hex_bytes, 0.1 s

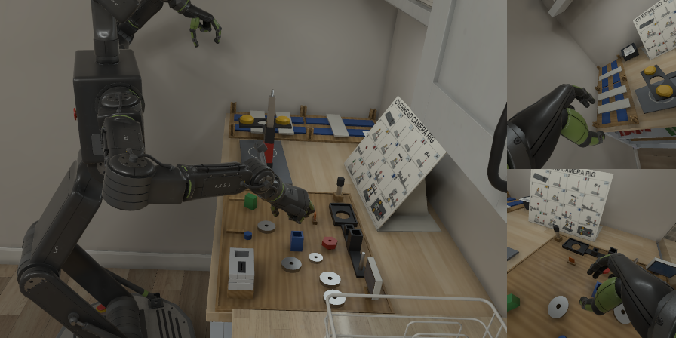R 128 684 1085, -5 88 48, 100 0 10, 47, tips 15 16 124, 24 78 125, 6 78 125, -10 40 67, -22 39 60. L -147 419 1787, 16 98 7, -92 17 -35, 60, tips 15 -10 124, 24 -84 126, 6 -85 126, -10 -40 66, -21 -39 59. Base. Camera 1667, 3 46 89, 100 -5 0

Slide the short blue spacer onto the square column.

78D85B81E7F381884183280080080080080080080080080080080080080080080080080080080080080061A800800800800800800800800800800800800800800800800800800
